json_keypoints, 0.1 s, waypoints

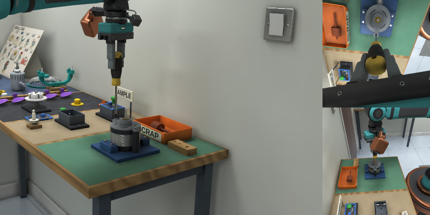R 683 -51 254, 0 0 -100, -100 -1 0, 31. Camera -278 -803 442, 83 51 -25, 53 -85 4
{"arm": {"points": [682.7, -50.4, 374.1, 708.2, -50.3, 254.1, 657.0, -50.9, 254.1]}}

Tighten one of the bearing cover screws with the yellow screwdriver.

{"arm": {"points": [683.9, -51.0, 372.9, 698.0, -66.2, 252.9, 669.2, -35.8, 252.9]}}
